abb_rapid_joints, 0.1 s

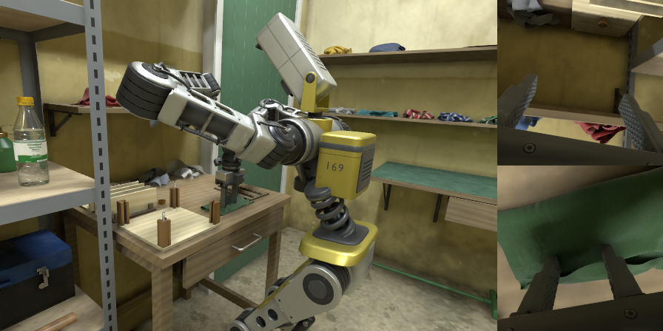R joints 105 4 -113 108 -83 65 100, 317 39 825, 1 1 -100, 0 -100 -1, 46. L joints 134 62 -105 135 -113 77 -108, 448 209 1101, 83 1 -56, 4 100 7, 90. Torso joints 332. Base. Camera -298 791 1182, 57 -79 -22, -80 -59 6
T_ROB_R: MoveAbsJ [104.6,3.8,-113.1,108.3,-83.0,64.6,100.1], vmax, fine, tool0;
T_ROB_R: g_MoveTo 45.9;
T_ROB_L: MoveAbsJ [133.6,61.5,-104.8,134.7,-112.9,76.9,-107.9], vmax, fine, tool0;
T_ROB_L: g_MoveTo 89.7;
Set_torso [332.2];
Set_base [0.0,0.0,0.0];

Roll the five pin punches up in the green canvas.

T_ROB_R: MoveAbsJ [104.0,2.9,-113.6,110.0,-83.7,64.1,102.4], vmax, fine, tool0;
T_ROB_R: g_MoveTo 46.0;
T_ROB_L: MoveAbsJ [133.6,61.5,-104.8,134.6,-112.8,76.8,-108.1], vmax, fine, tool0;
Set_torso [331.4];
Set_base [-0.1,0.0,0.0];
